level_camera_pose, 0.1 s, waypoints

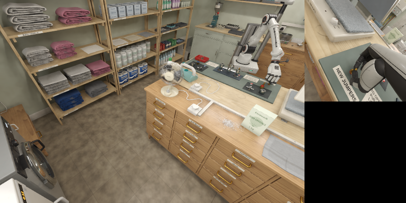R 1211 773 1180, 0 100 0, -25 0 -97, 0, tips 24 52 154, 26 78 156, 9 62 101, -14 57 90, -30 56 81. Base. Camera 1662, 2 66 75, 100 -2 0
R803693545500600500475500403000t500500500i500500500m500500500r500500500l500500500 B500500500

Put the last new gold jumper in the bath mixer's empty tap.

R802690545500600500474500403001t501507497i501493496m500500495r500500496l501501496
